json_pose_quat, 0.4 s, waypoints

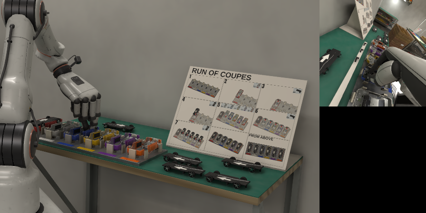R 435 377 41, 13 4 -99, 38 -93 1, 0, tips 22 53 177, 23 79 178, 9 65 89, -14 60 79, -31 59 72. Base. Camera -260 -1224 497, 51 83 -21, 86 -51 5
{"arm": {"position": [0.435, 0.377, 0.041], "rotation": [0.007, -0.979, -0.192, -0.068], "gripper": 0.000, "thumb": [0.022, 0.053, 0.177], "index": [0.023, 0.079, 0.178], "middle": [0.009, 0.065, 0.089], "ring": [-0.014, 0.060, 0.079], "little": [-0.031, 0.059, 0.072]}, "base": [0.000, 0.000, 0.000]}

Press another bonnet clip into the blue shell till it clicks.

{"arm": {"position": [0.435, 0.377, 0.034], "rotation": [-0.005, -0.981, -0.193, -0.028], "thumb": [0.022, 0.062, 0.174], "index": [0.025, 0.072, 0.176], "middle": [0.009, 0.064, 0.089], "ring": [-0.014, 0.061, 0.079], "little": [-0.030, 0.059, 0.073]}}
